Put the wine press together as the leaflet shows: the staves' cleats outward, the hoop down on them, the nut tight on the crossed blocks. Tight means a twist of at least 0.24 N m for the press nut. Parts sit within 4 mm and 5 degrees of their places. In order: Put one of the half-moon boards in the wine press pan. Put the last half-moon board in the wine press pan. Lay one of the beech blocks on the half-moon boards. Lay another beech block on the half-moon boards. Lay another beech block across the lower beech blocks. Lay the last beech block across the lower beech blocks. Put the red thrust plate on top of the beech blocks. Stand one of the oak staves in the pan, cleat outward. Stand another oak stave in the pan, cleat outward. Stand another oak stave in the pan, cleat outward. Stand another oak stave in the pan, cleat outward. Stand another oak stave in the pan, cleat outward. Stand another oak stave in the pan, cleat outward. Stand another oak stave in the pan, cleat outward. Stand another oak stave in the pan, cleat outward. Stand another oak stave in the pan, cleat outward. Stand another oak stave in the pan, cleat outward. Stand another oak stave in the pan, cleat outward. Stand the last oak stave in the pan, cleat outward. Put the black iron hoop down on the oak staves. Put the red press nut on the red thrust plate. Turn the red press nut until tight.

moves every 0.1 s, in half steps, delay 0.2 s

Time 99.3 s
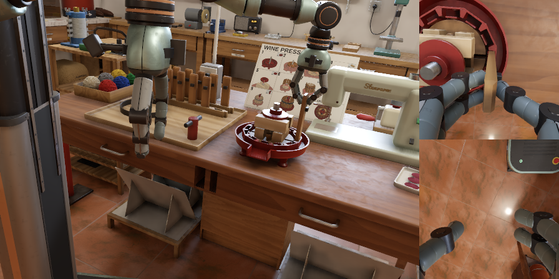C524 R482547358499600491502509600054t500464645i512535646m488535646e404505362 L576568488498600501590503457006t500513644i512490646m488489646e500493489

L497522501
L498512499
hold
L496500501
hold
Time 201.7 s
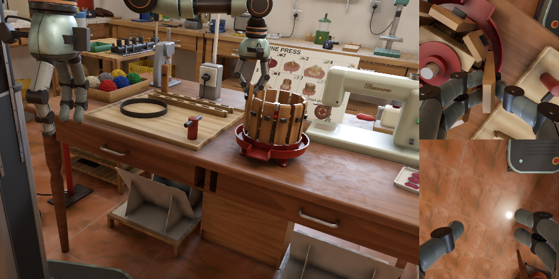C524 R448547368499600491506509599054t500464645i512535646m488535646e371505376 L536563496503600501400503496006t500512645i512488646m488489647e455504502

L499498504
hold
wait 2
L504502501
L510504502497502501500
L508504503
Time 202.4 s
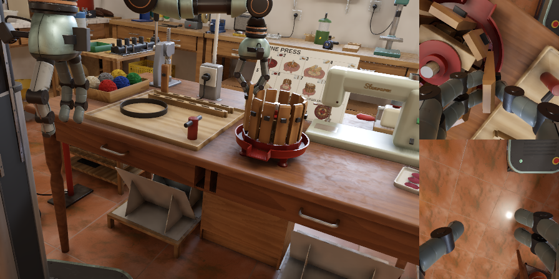C524 R448547368499600491506509599054t500464645i512535646m488535646e371505376 L536563496503600501400503496006t500512645i512488646m488489647e456504502

L502504501
L498502499
L496502499
L496508501
L497514501
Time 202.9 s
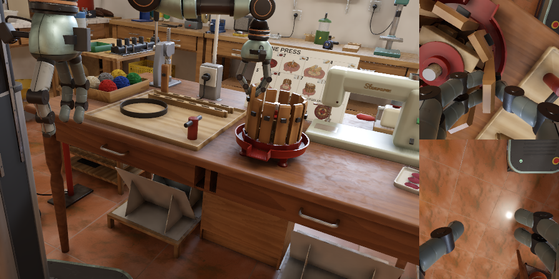C524 R448547368499600491506509599054t500464645i512535646m488535646e371505376 L538565496502600500400502497006t500512645i512488646m488489647e457503502

L498520499
L498522499
L498524499
L497522501
L497512501
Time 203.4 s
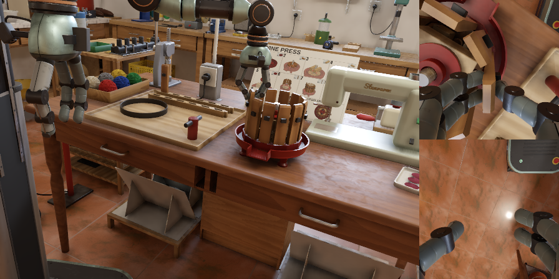C524 R448547368499600491506509599054t500464645i512535646m488535646e371505376 L538570496502600500400502497006t500512645i512488646m488489647e458503502

hold
hold
Lt500489495i500509496m500510496
L498494499t500496499i500503499m500503499
L498478499t500501500i500499500m500499500
L497460501t500502500i500498500m500498500
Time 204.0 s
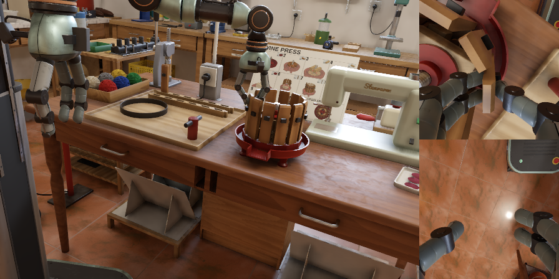C524 R448547368499600491506509599054t500464645i512535646m488535646e371505376 L538572496502600500400502497007t500512645i512488646m488489647e458503502

L494452506t500503500i500497500m500497500
L488454517t500504500i500496500m500496500
L471466545500496500500t500511500i500490500m500489500
L455480573500492500500
L441490598499484502500
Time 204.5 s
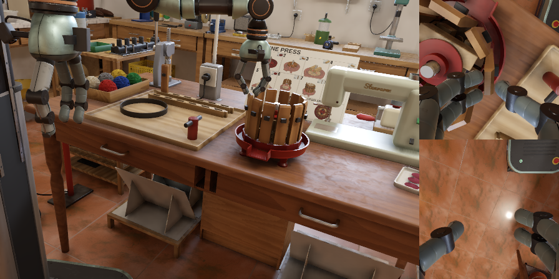C524 R448547368499600491506509599054t500464645i512535646m488535646e371505376 L536563499503600500400503497015t500517646i512484647m488484647e454504507

L433496610499476502500
L430500611499472502500
L429502608500470500500
L429502608500468500500
L429502608499466502500
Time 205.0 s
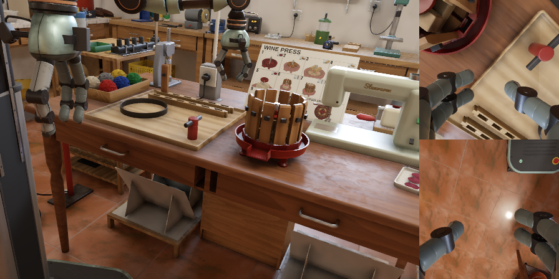C524 R448546369499600491506509599054t500464645i512535646m488535646e371505376 L520561526502600500403502478033t500526646i512476647m488476647e438503534

L430504607499468502500
L427504608500468500500
L425504607500468500500
L425504607500468500500
L425506607500468500500
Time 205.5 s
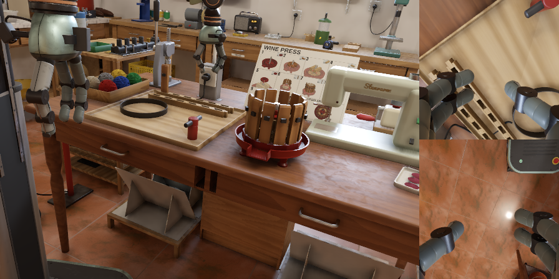C524 R448546369499600491506509599054t500464645i512535646m488535646e371505376 L502563556501600501414501450033t500526646i512476647m488475647e422484562

L426506605498468499500
L426506605497466501500
L428506606499466502500
L425506607500468500500
L424506604500468500500
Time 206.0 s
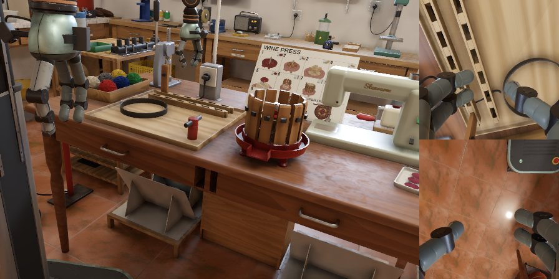C524 R448546369499600491506509599054t500464645i512535646m488535646e371505376 L482565585500600500433500426033t500526646i512476647m488475647e419458576

L427508601500472500500
L432510595500478500500
L439512580502486501500
L452512562
L465514543
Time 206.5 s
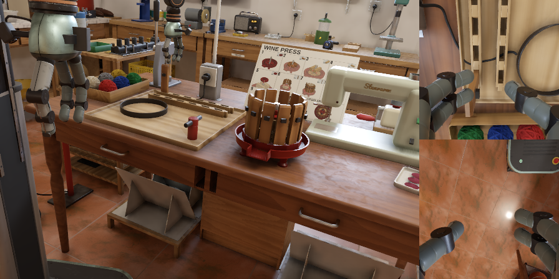C524 R448546369499600491506509599054t500464645i512535646m488535646e371505376 L464568613501600500453500412033t500526646i512476647m488475647e417457576

L481514523500500500500
L491508507
hold
hold
hold
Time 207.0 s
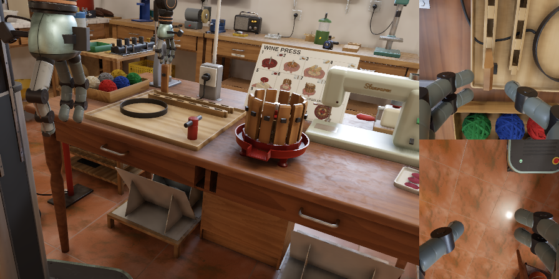C524 R448546369499600491506509599054t500464645i512535646m488535646e371505376 L458571621501600500454500411033t500526646i512476647m488475647e416464574

hold
hold
hold
L499496496
hold
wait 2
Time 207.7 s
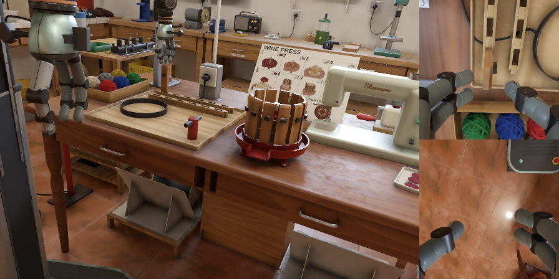C524 R448546369499600491506509599054t500464645i512535646m488535646e371505376 L458571621500600500454500411033t500526646i512476647m488475647e416463574

L500506500t500495500i500505500m500506500
L502518501
L503524499t500495500i500505500m500506500
L503524499501500503500t500495500i500505500m500506500
L500524500t500495500i500505500m500506500
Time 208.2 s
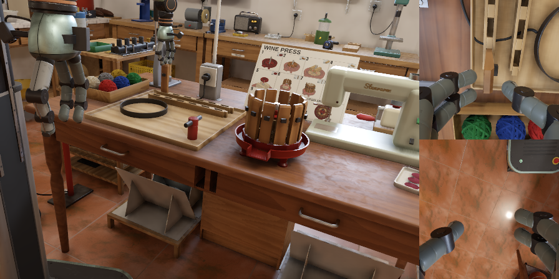C524 R448546369499600491506509599054t500464645i512535646m488535646e371505376 L458575621501600500454500411024t500521646i512480647m488481647e418469572

L501522498t500495500i500505500m500506500
L499518497t500495500i500505500m500506500
L499514497t500495500i500505500m500505500
L499508497t500497500i500502500m500501500
Lt500492497i500505498m500507497
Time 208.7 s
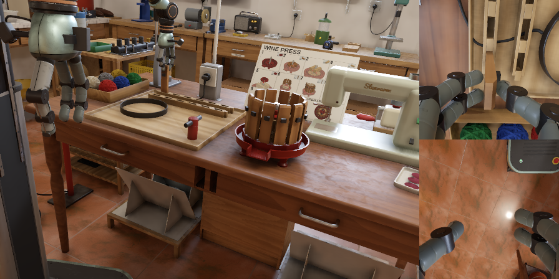C524 R448546369499600491506509599054t500464645i512535646m488535646e371505376 L459580621499600500454500411010t500514646i512487647m488488647e423476567

Lt500485493i500511495m500513494
L498496499t500483491i500513494m500515493
L498478499t500484492i500512495m500514494
L498458499t500483492i500513495m500515494
L499452496t500482491i500514494m500516493
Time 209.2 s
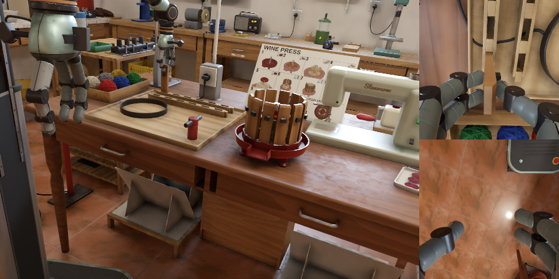C524 R448546369499600491506509599054t500464645i512535646m488535646e371505376 L459580621499600500454500411006t500512645i512488646m488489646e421475568

L504454489
L522466470
L538478448498502499500
L555486424498510499500
L565488407500520500500
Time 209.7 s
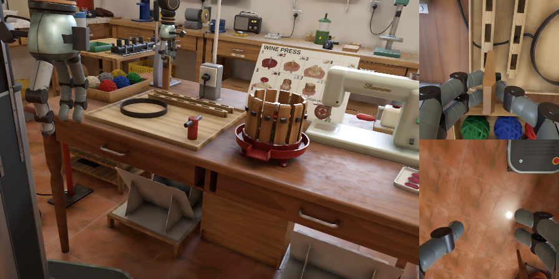C524 R448546369499600491506509599054t500464645i512535646m488535646e371505376 L463571615499600500454500411006t500512645i512488646m488489646e417462575

L571488396500534500500
L571488398500544500500
L571488396499552497500
L572490394499554497500
L569490397500552500500
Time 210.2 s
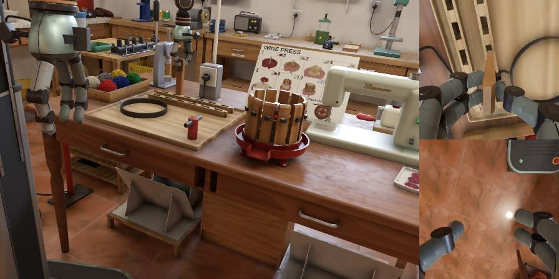C524 R448546369499600491506509599054t500464645i512535646m488535646e371505376 L481568589500600500427500432006t500512645i512488646m488489646e418464574

L571490396500552500500
L571490396499552497500
L571490392499554497500
L570490395501552498500
L570490393501552498500
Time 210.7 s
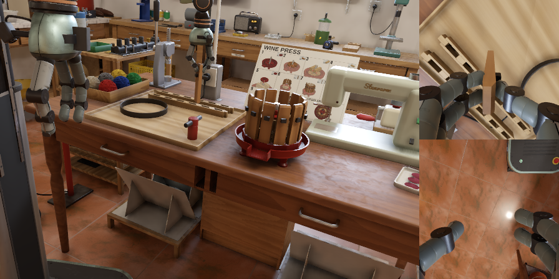C524 R448546369499600491506509599054t500464645i512535646m488535646e371505376 L500566561501600500403501474006t500512645i512488646m488489646e423485560

L569488397500552500500
L570488395500552500500
L572490394501554498500
L569492397501550498500
L568492401500542500500
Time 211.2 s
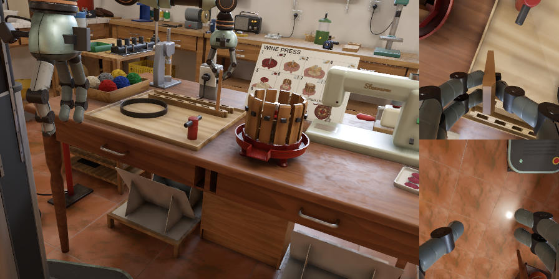C524 R448546369499600491506509599054t500464645i512535646m488535646e371505376 L520564533502600499403502523006t500512645i512488646m488489646e439502535

L565492409500532500500
L555494424501520498500
L544496442
L531498460
L519500477498500499500
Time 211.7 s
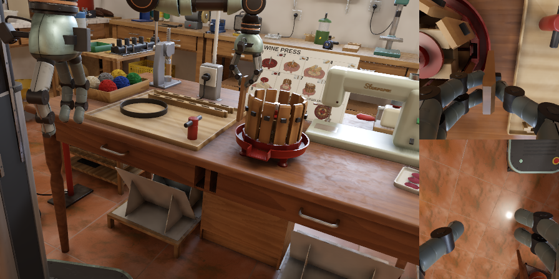C524 R448547368499600491506509599054t500464645i512535646m488535646e371505376 L536563510501600499412502547006t500512645i512488646m488489647e455503513

L509500488
hold
hold
hold
hold
hold
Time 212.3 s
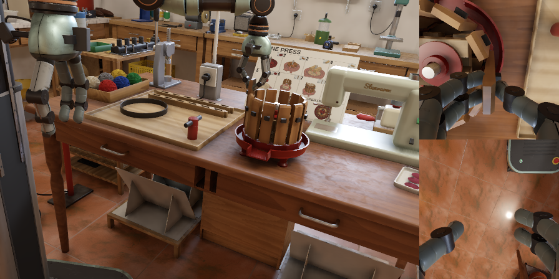C524 R448547368499600491506509599054t500464645i512535646m488535646e371505376 L539563507502600498412502547006t500512645i512488646m488489647e458502510

L497500503
hold
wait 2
L501498498503502499500
L503500497
L504502495501502498500
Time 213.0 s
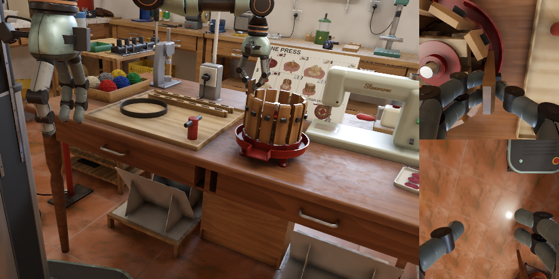C524 R448546368499600491506509599054t500464645i512535646m488535646e371505376 L539563508502600499412502547006t500512645i512488646m488489647e458502510

L504502495501502498500
L501502498
L498502499
L497504501
L497504501
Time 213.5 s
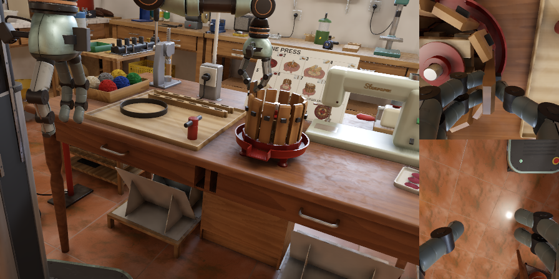C524 R448547368499600491506509599054t500464645i512535646m488535646e371505376 L540565507503600500413503548006t500512645i512488646m488489647e459501509

L498506499
L498512499
L498520499
L497524501
L498524499
